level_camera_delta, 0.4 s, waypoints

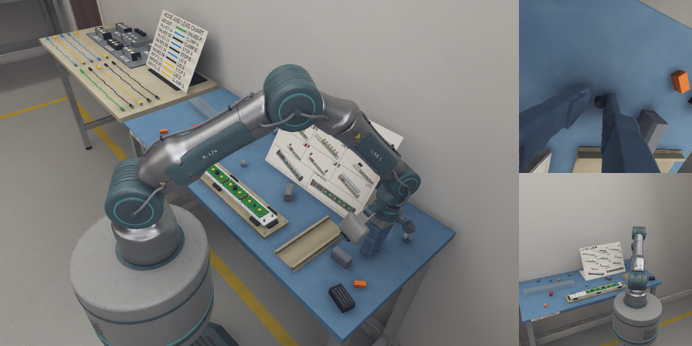R 314 840 671, -17 98 -14, -75 -22 -62, 22. Base. Camera 853, 1 64 77, 100 -1 0

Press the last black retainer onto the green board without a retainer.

R500502500500500500488 B500500500
